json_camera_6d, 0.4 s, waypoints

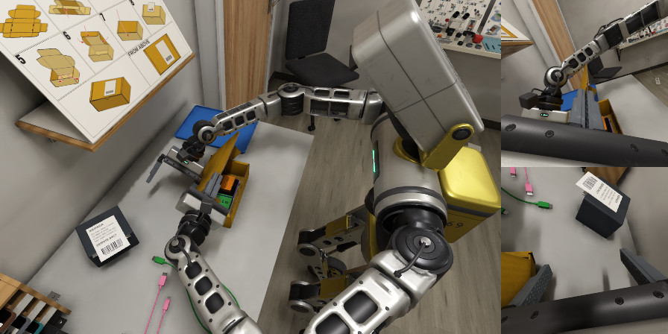R -253 66 832, -56 81 14, -82 -52 -26, 110. L -88 30 703, 25 -72 64, 78 55 31, 2. Base. Camera 770, 5 -66 -75
{"right": {"position": [-0.253, 0.066, 0.832], "rotation": [0.137, 0.257, -0.956, -0.815, -0.519, -0.257], "gripper": 0.110}, "left": {"position": [-0.088, 0.030, 0.703], "rotation": [0.577, -0.423, -0.699, 0.777, 0.549, 0.309], "gripper": 0.002}, "base": [0.000, 0.000, 0.000]}

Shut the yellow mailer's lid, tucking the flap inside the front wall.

{"right": {"position": [-0.253, 0.066, 0.832], "rotation": [0.139, 0.258, -0.956, -0.814, -0.519, -0.259], "gripper": 0.110}, "left": {"position": [-0.070, 0.053, 0.722], "rotation": [0.932, 0.004, -0.362, 0.258, 0.692, 0.674], "gripper": 0.000}, "base": [0.000, 0.000, 0.000]}
